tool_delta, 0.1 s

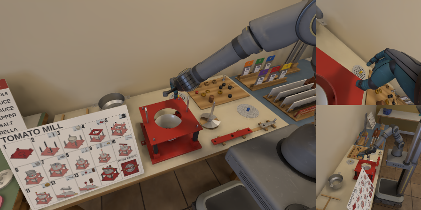R 49 441 555, -3 98 21, -18 -21 96, 29, tips 13 11 105, 13 68 105, 5 36 62. Base. Camera 1409, -4 68 73, 100 6 0

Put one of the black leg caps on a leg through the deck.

R429514508504498514499t500501500i500497500m500501500 B500500500
